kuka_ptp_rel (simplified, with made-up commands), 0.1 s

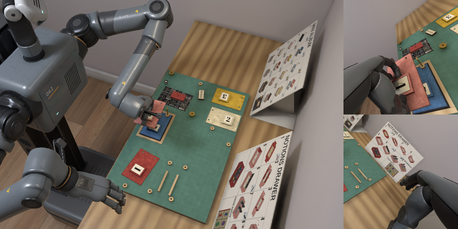R joints 5 75 28 119 -95 90 -169, 439 -302 305, -1 0 -100, 97 25 0, 96, tips 17 -13 122, 29 106 123, 6 107 125, -18 107 121. L joints 95 51 -95 133 103 -103 -157, 374 126 110, 0 0 -100, 25 -97 0, 23, tips 17 -19 108, 26 -74 108, 6 -44 64, -13 -42 57. Torso joints 639. Base. Camera 760 -568 1205, -22 55 -81, 93 38 0

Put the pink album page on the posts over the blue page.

R: PTP_REL {A1 -0.08, A2 -0.05, A3 0.16, A4 0.09, A5 0.01, A6 0.06, A7 0.02}
L: PTP_REL {A1 -0.04, A2 0.15, A3 0.00, A4 0.37, A5 -0.34, A6 0.16, A7 -0.08}
L: GRIP(8.9)
